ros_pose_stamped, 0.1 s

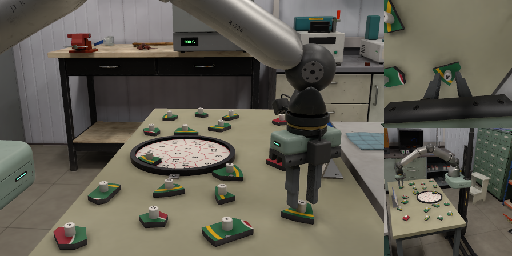R 683 74 36, 0 0 -100, 87 50 0, 30. Base. Camera 585 -591 354, -13 95 -28, 99 13 -2
pose: {position: {x: 0.6833, y: 0.0738, z: 0.0362}, orientation: {x: 0.500, y: 0.866, z: 0.002, w: 0.001}}
gripper: {position: 0.0301}
base: {forward: 0.0000, left: 0.0000, turn_left: 0.000}

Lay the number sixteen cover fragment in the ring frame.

pose: {position: {x: 0.6833, y: 0.0738, z: 0.0281}, orientation: {x: 0.500, y: 0.866, z: 0.002, w: 0.001}}
gripper: {position: 0.0266}
